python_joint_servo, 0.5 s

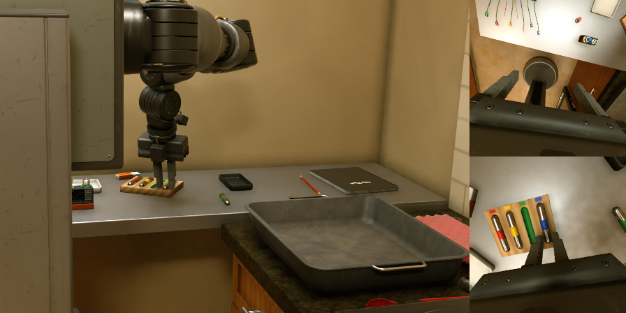R joints 83 37 -103 70 -67 -11 156, 634 -392 30, 19 -12 -98, -54 -84 0, 20. L joints 135 -4 -121 101 -48 39 -163, 457 -9 313, 0 0 -100, 0 -100 0, 110. Torso joints 803. Camera -1141 8 537, 93 -30 -23, -30 -95 4
right.servo_j([1.446, 0.649, -1.790, 1.217, -1.167, -0.197, 2.717])
right.gripper.move(0.020)
left.servo_j([2.361, -0.073, -2.103, 1.754, -0.835, 0.674, -2.844])
left.gripper.move(0.110)
torso.move(0.803)

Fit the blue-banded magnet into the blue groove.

right.servo_j([1.491, 0.668, -1.769, 1.268, -1.229, -0.194, 2.746])
right.gripper.move(0.060)
left.servo_j([2.362, -0.073, -2.103, 1.756, -0.835, 0.673, -2.843])
